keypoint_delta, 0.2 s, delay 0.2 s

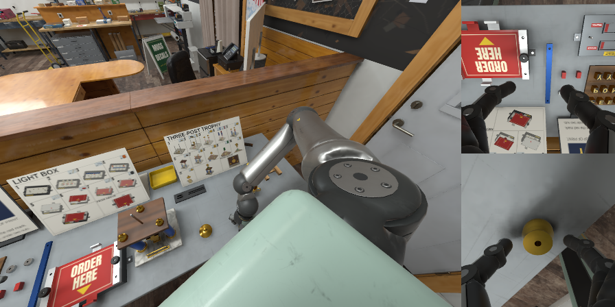R 60 754 218, 0 100 -1, 92 0 -38, 64, tips 0 -42 145, 23 103 129, 0 39 147, -23 103 129. L -676 523 -39, 0 100 0, -94 0 -34, 55, tips 0 37 145, 23 -102 129, 0 -36 147, -23 -103 129. Base. Camera 785, 0 75 66, 100 0 0

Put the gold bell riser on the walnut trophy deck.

R500513500513501496487501506t500507500i500500500m500493500r500500501 L500500500495500499504500502t500500500i500501500m500500500r500501500 B500500500
